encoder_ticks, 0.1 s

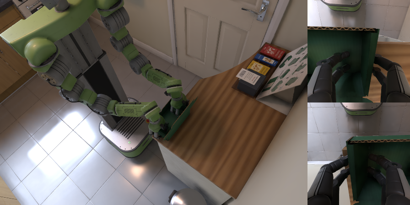R joints -22 0 40 71 50 -136 -18, 499 -35 823, 7 0 -100, -1 100 0, 36, tips 18 -20 147, 18 32 147, -18 28 147, -18 -20 147. L joints -9 -8 50 67 126 134 48, 508 153 821, 7 7 -100, -1 100 7, 43, tips 19 29 147, 18 -29 146, -18 -29 146, -18 29 147. Torso joints 687. Base. Camera 903 -319 1962, -42 31 -85, 76 64 -14
1798,2048,2498,2859,2614,496,1845,36,18,-20,147,18,32,147,-18,28,147,-18,-20,147,1949,1955,2614,2816,3478,3571,2595,43,19,29,147,18,-29,146,-18,-29,146,-18,29,147,687,0,0,2048

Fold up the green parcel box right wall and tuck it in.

1805,2050,2497,2856,2622,498,1841,19,18,-10,143,18,14,142,-18,11,141,-18,-3,140,1942,1956,2597,2819,3481,3549,2618,66,18,29,147,18,-53,149,-18,-29,147,-18,29,146,686,0,0,2048
